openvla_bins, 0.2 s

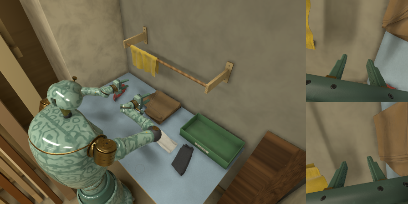R -36 -33 1357, 72 -38 59, -9 79 61, 48. L -212 -154 1487, 70 -38 61, -11 78 62, 48. Base. Camera 1158, -2 -71 -70

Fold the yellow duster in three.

130 116 128 148 142 114 111 129 116 128 148 141 114 111 128 128 128
